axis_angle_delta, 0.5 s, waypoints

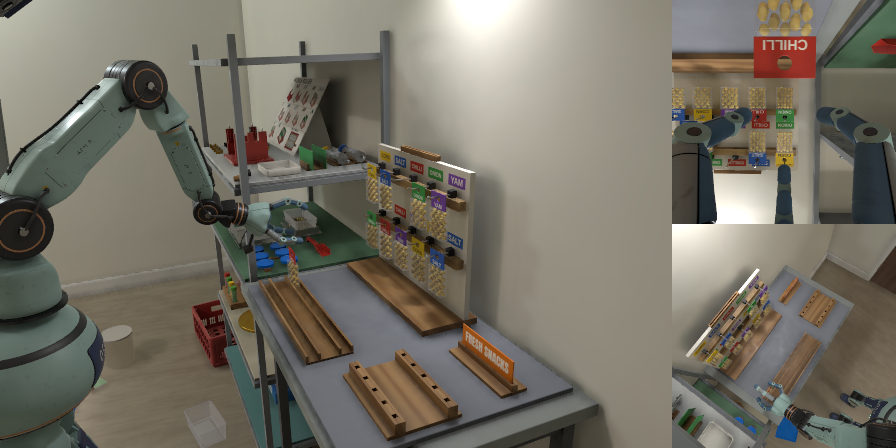R 612 213 188, 93 -2 -37, 21 86 46, 89, tips 0 -49 147, 43 25 147, -51 30 147. Base. Camera 224 -1073 636, 35 88 -31, 93 -38 -4

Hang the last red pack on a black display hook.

position: -3.3 0.1 -2.3; rotation: -0.02 -0.03 1.00 0.6; gripper: 8.9; thumb: 0.0 -0.1 0.0; index: 0.0 0.0 0.0; middle: 0.0 0.0 0.0
